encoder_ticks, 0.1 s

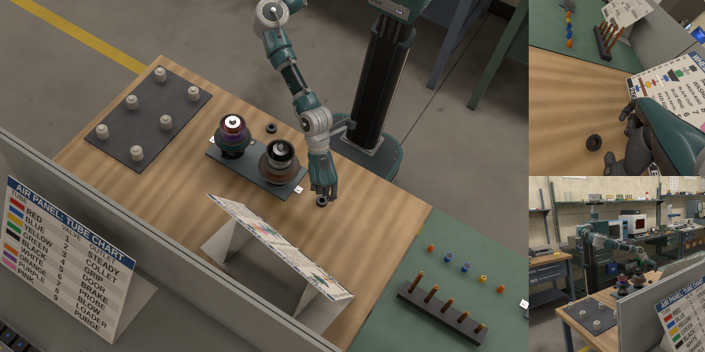R joints 82 12 -105 72 74 -36 19, 615 131 944, 1 -1 -100, 64 77 0, 38, tips 15 11 114, 15 83 114, 6 44 74, -10 40 66, -21 39 59. Torso joints 794. Base. Camera 1510 445 2506, -45 -26 -85, -55 83 4
2976,2181,859,2865,2892,1633,2268,38,15,11,114,15,83,114,6,44,74,-10,40,66,-21,39,59,794,0,0,2048

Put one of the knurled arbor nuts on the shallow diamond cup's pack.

2941,2167,840,2828,2874,1673,2265,38,15,11,114,15,83,114,6,44,74,-10,40,65,-21,39,59,791,0,0,2048
